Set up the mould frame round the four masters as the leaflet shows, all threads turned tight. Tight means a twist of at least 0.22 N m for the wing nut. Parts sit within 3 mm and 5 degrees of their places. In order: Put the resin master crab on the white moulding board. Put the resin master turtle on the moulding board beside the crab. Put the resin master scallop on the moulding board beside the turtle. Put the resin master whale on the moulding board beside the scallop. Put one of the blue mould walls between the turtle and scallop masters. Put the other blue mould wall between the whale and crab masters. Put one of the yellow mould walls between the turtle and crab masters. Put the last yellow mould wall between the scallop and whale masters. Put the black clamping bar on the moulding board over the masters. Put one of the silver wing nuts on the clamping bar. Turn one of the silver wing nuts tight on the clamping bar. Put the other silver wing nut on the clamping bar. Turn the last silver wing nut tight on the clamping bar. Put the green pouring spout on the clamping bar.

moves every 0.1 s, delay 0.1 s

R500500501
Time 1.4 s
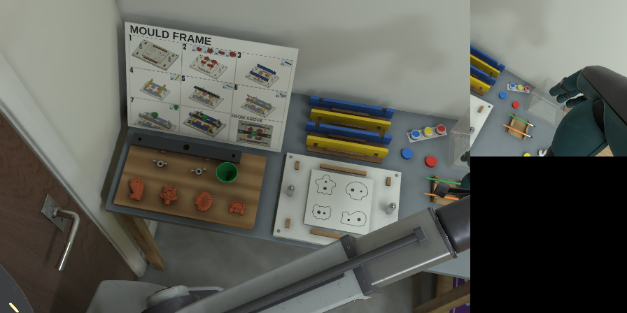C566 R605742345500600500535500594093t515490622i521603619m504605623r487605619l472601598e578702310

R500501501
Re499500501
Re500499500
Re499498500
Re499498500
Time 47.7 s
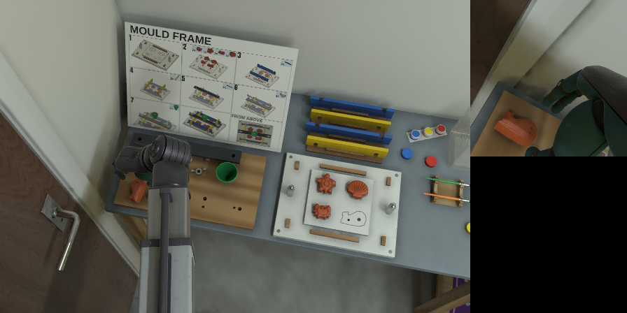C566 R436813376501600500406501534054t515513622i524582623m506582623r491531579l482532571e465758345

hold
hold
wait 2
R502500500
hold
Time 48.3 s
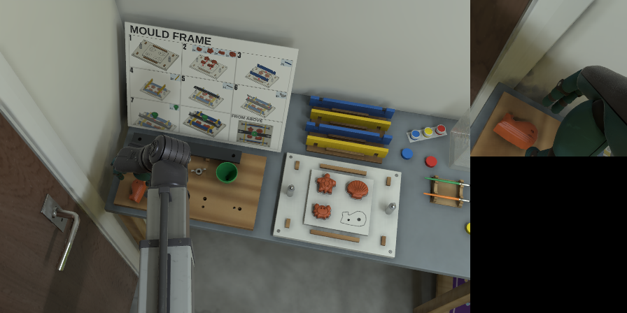C566 R436813376500600500406500534054t515513622i524582623m506582623r491531579l482532571e465759345

R502500501
hold
hold
R500504500500501497500t500503500i500496500m500497500
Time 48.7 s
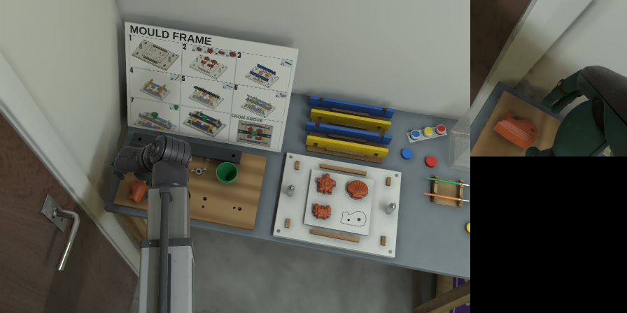C566 R436813376500600500406500534054t515513622i524582623m506582623r491531579l482532571e465759346

R499508500499501493500t500505500i500494500m500495500
R499512500499501490500i500494500m500495500
R499515500499501489500i500495500m500495500
R499515500499501493500i500495500m500495500
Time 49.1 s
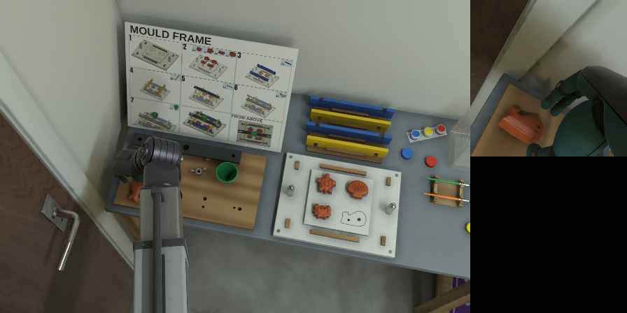C566 R436818376512599499407512536045t515517622i524576623m506577623r491531579l482532571e461760346

R500513500500501497500t500501500m500495500
R501511500500500499500t500502500i500496500m500495500
R501508500t500504500i500497500m500495500
Rt500505500i500497500m500495500
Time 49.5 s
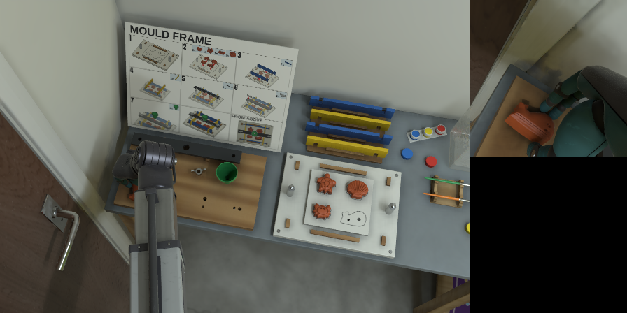C566 R436823375517599498408516536037t515519622i524571623m506571623r491531579l482532571e458763346

Rt500505500i500497500m500495500
Rt500500499i500497501m500499500
Ri500497500
Rt500503499i500499500m500498499
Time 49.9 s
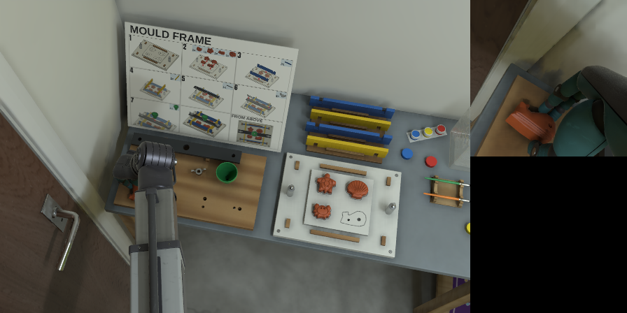C566 R436824375517599498408516536034t515520622i524569623m506569624r491531579l482532571e458764346

Rt501513498i499497499m500494498r500500498l501500499
Rt501520496i499494499m500490497r500499496l501499496
Rt501521494i499491498m500489496l502499496
Rt501520494i499490498m499488496r500499496l502499496
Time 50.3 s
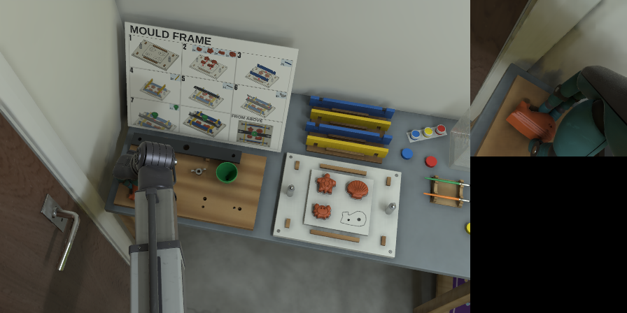C566 R436824375517599498408516536030t516523622i524568623m507568623r492531576l482532568e458764346

Rt501520494m499487496r500499496l502499496
Rt501521494r500499496l501499496
Rr500499496l501499496
Rt502522493r500499496l501500496
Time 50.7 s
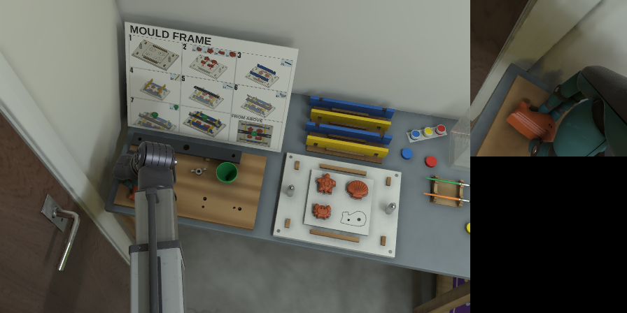C566 R436824375517599498408516536030t515523622i524567623m506567623r492530572l484530563e458764346

R501497501i499490498m500487495r500499496
R502493501t502523493r500499496l500500498
R506486499500501500500r500499496l500500498
R511478498501503500500
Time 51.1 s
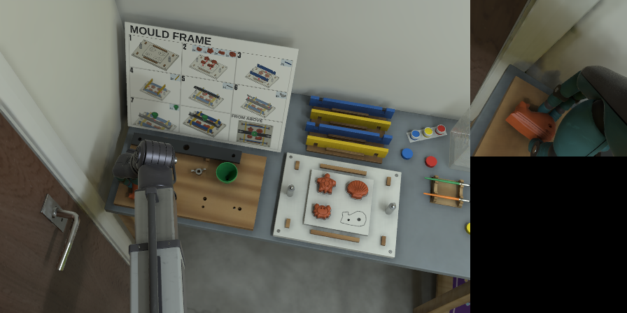C566 R436821376517599498408516536029t516523622i524567623m507567623r492528568l484530559e458763346

R522471496502506501500t501523493r500500496l500501499
R534467495502509501500
R544472493503511502500
R551480492504513502500
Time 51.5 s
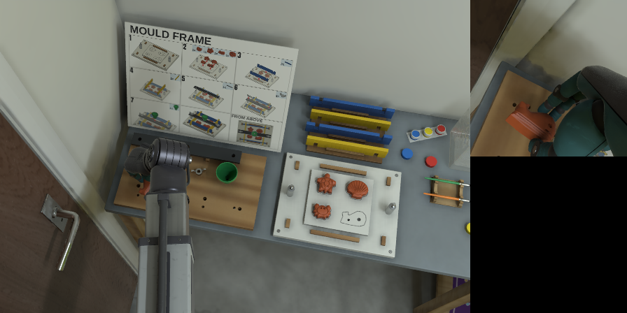C566 R447809374515599500413514547029t516523622i524567623m507567623r492528565l483531557e465753341

R556489492504515502500
R559497491504516502500
R559500491504516502500
R560501491504516502500
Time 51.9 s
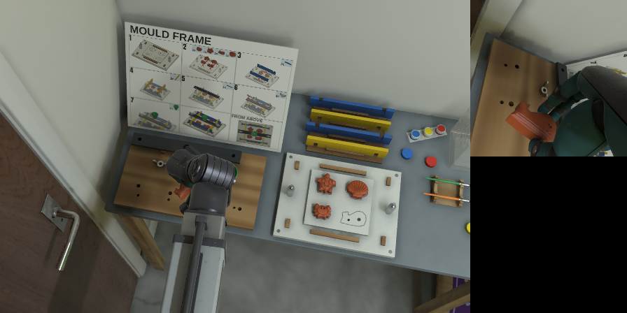C566 R472804370511599503425506566029t515523622i524567623m507567623r492528565l483531557e484749330

R560501491504516502500
R561501490504516502500
R561500490504516502500
R561501491504516502500
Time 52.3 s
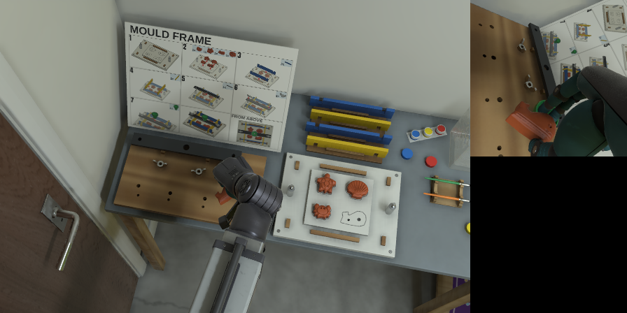C566 R498804366508599507443498582029t515523622i524567623m507567623r492528565l483531557e502751320

R560501491503516503500
R561501491503517503500
R561501491503516503500
R561501491503516503500
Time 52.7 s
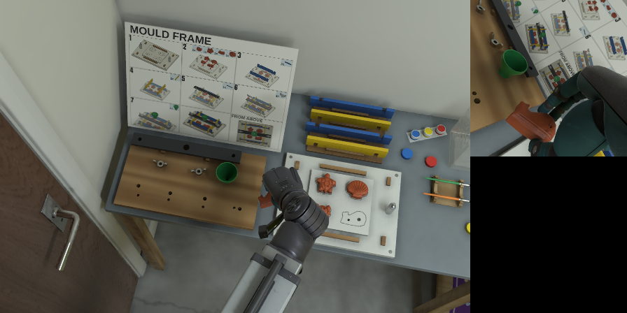C566 R524804362504599511465491593029t515523622i524567623m507567623r492528565l483531557e520753311

R560501491503516503500
R560501492503516504500
R560504492503517504500
R558508492502516503500
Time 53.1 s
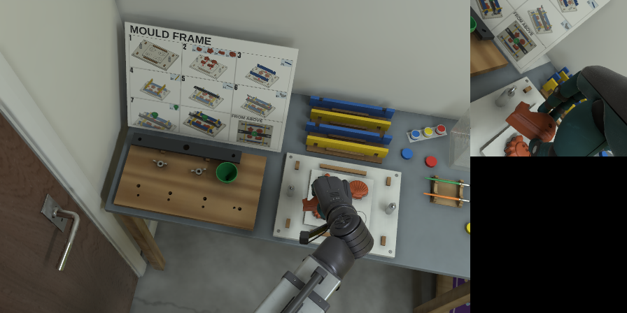C566 R551804358501599516489485598029t515523622i524567623m507567623r492528565l483531557e538755306

R551515492501514503500
R544523494502512503500
R531526496501508502500
R518526498500505501500
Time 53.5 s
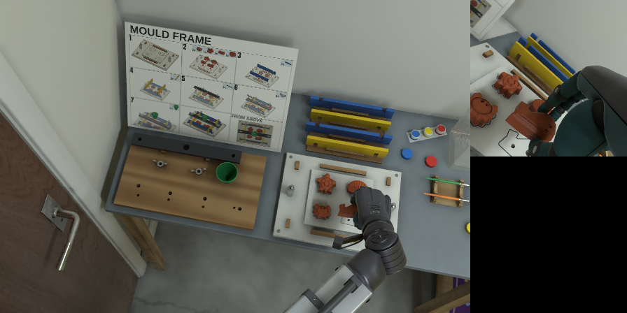C566 R571812355499598519510482598029t515523622i524567623m507567623r492528565l483531557e554761302

R507519500
R502512500
R500505501t503523493r500501498
R500502501
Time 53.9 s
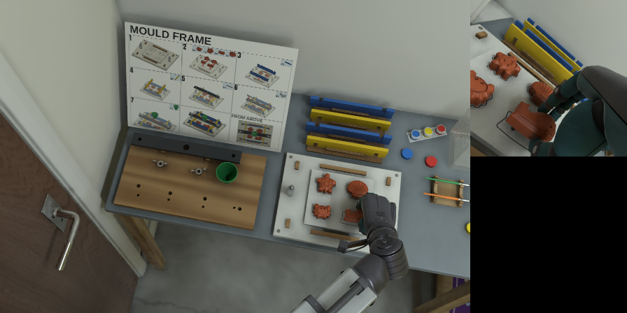C566 R574819354498598519512482598029t515523622i524567623m507567623r492528565l483531557e557768302

hold
hold
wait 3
R499500501
hold
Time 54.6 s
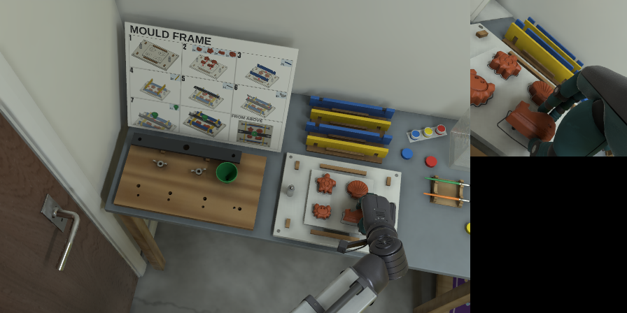C566 R574819354499598518512482598029t516523622i524567623m507567623r492529564l483531557e557769302

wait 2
R500501501
R500503501
R500505501500499499500
R500506501t501523493i498490497
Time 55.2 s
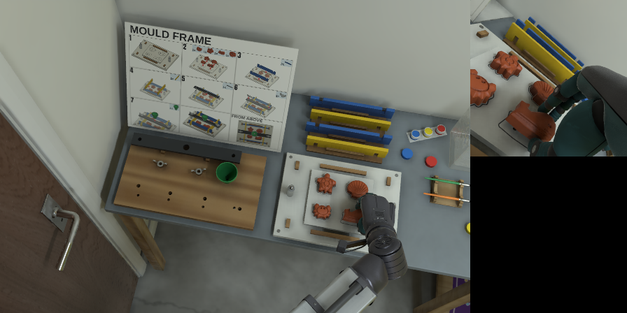C566 R574820354499598518512482598029t516523622i524567623m507567623r492529564l483531557e557770302

R500506501
R500505501
R500506501
R500507502
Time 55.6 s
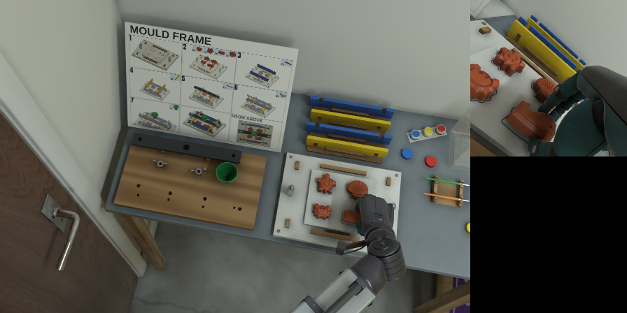C566 R574822354499598519512482598029t516523622i524566622m507567623r492529564l483531557e557771302

hold
R500507502500499500500
hold
hold
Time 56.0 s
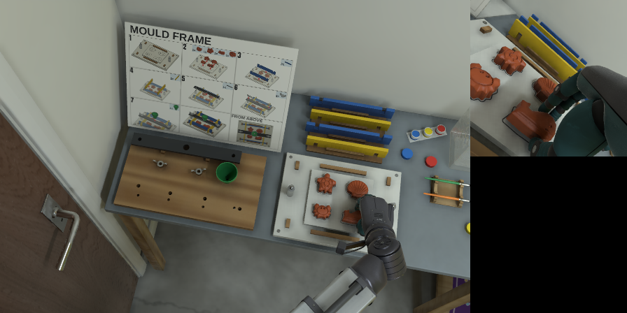C566 R574822354499598517511483598029t516523622i524567623m507568623r492529564l483531557e557771302

R500505502
R500503502
R500499502
R500496502
R500495501
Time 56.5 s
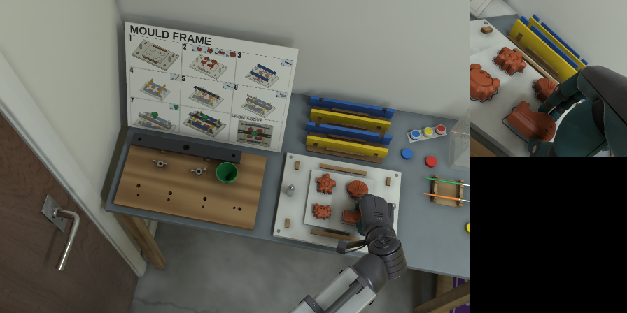C566 R574821354499598517511483598029t516522622i524566622m507567623r492529564l483531557e557770302

R500495501i499491499m499489496
hold
hold
hold
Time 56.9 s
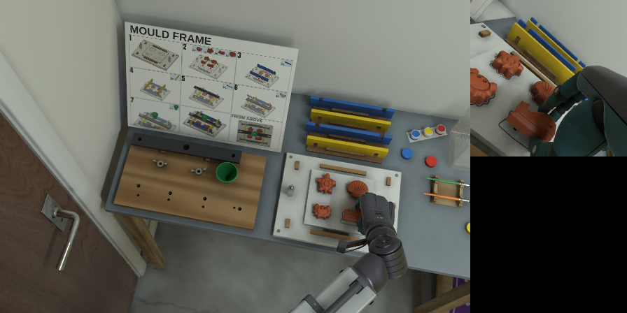C566 R574820354499598518511482598029t516523622i524567623m506567623r492529564l483531557e557769302

R500502500
R501503499499500501500
R501505500
R500507501
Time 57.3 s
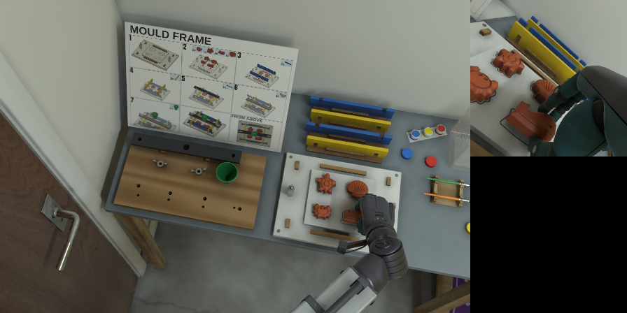C566 R574821354498598518511483598029t516523622i524567623m506567623r492529564l483531557e558770302

R500506501
R500506501
R500506501i498490497m500488496
hold
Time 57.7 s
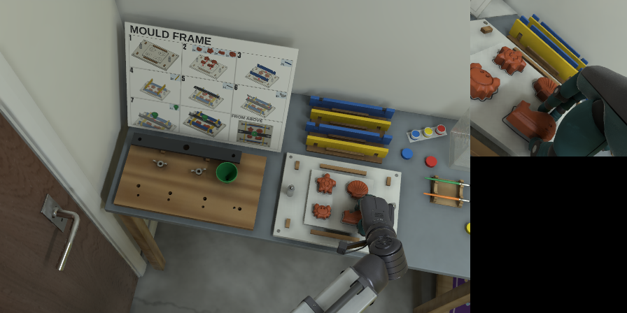C566 R574822354498599517511483598029t516524622i524568623m506568623r492529564l483531557e558771302

hold
hold
R500504502
R500502502
R500499501
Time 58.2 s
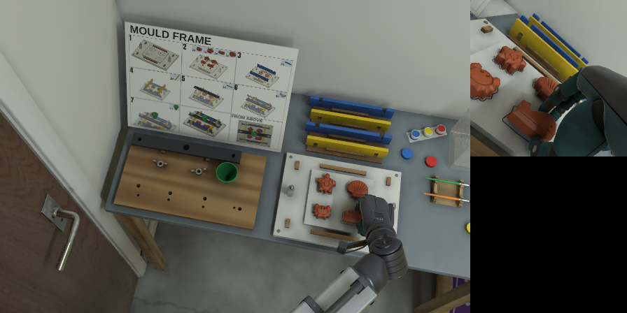C566 R574822354498599517511484598029t516524622i524568623m506568624r492529564l483531557e558770303

R500496501
R500494501
R500495501
R500498500
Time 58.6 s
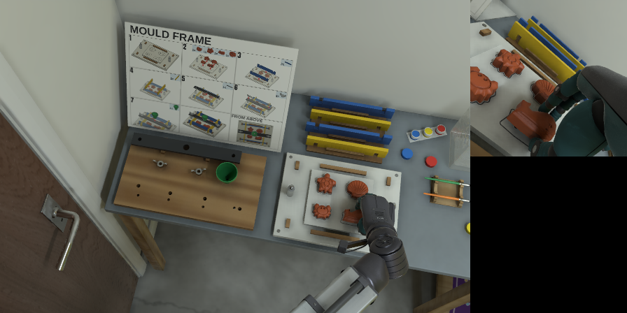C566 R574820354498598517511483598029t516523622i524567623m506568624r492529564l483531557e558769302

hold
R500500501
hold
hold
R500502501499499499500
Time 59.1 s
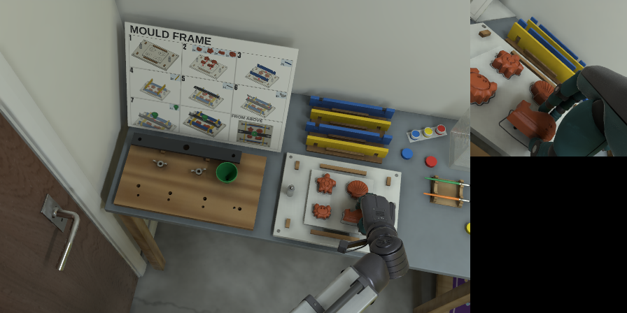C566 R574820354498598517511483598029t516523622i524567623m506568624r492529564l483531557e558769302

R499504501
R499506501499500499500
R499507500499500499500
R500506501
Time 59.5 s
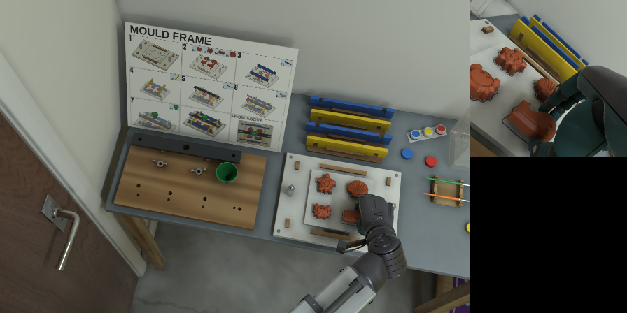C566 R574822354500599516510484598029t516523622i524567623m506568623r492529564l483531557e557770303

R500505501
R500506501
hold
hold
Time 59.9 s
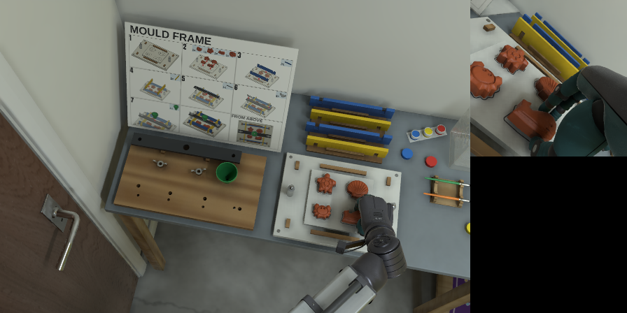C566 R574822354500599515510485598029t516524621i524568623m506568624r492529564l483531557e557770303

R500503502
R500502502
R500498501
R500495501
R500494501
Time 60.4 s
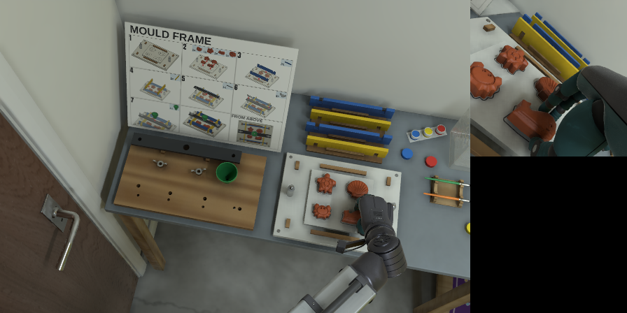C566 R574822354500599515510485598029t516524622i524568623m506568624r492529564l483531557e557770303

R500496501
R500498501
hold
hold
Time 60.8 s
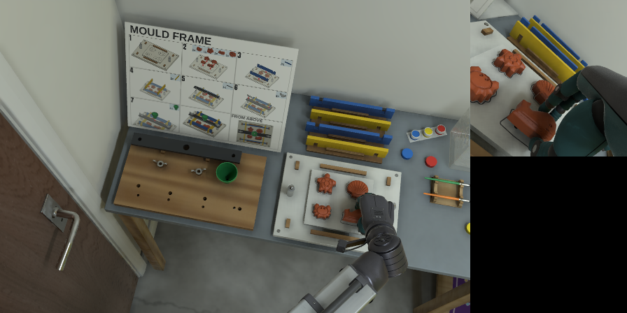C566 R574820354500599516510484598029t516524622i524568623m506568624r492529564l483531557e557768303

R500502500500500499500
R500504500501500498500
R500506500
R500507500
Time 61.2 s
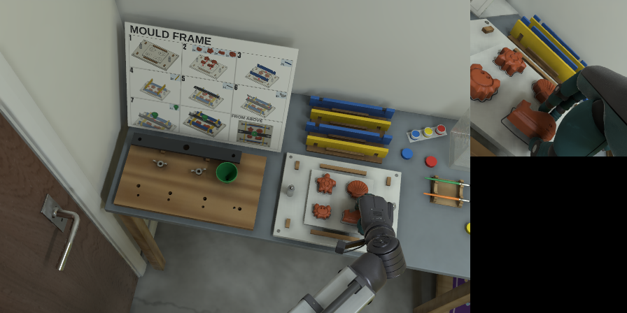C566 R574821354502599517509483598029t516524622i524568623m506568624r492529564l483531557e556769302

R500506501
R500506501
hold
Rt501521494i498488498m500486495
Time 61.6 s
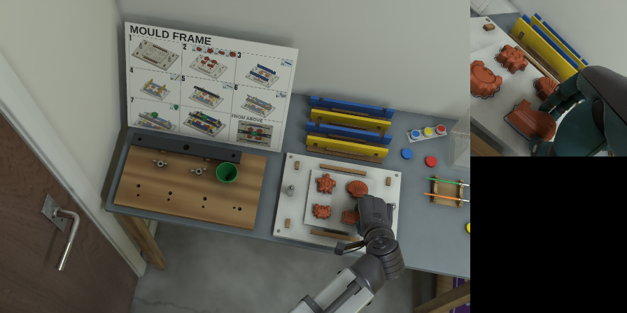C566 R574822354502599517510483598029t516524621i524568623m506568624r492529564l483531557e556770302

hold
hold
R500504501
R500502501
R500499501
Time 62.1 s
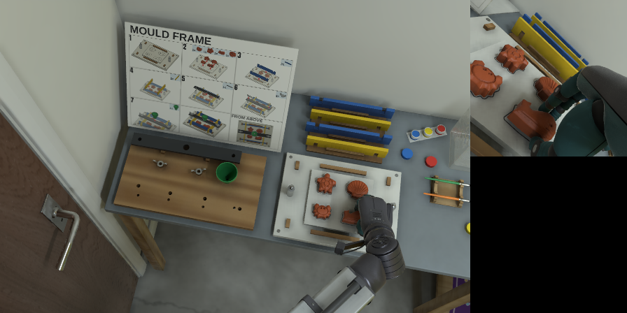C566 R574822354502599516510484598029t516524621i524568623m507568624r492529564l483531557e557770302

R500496501
R500494501
R500495501
hold
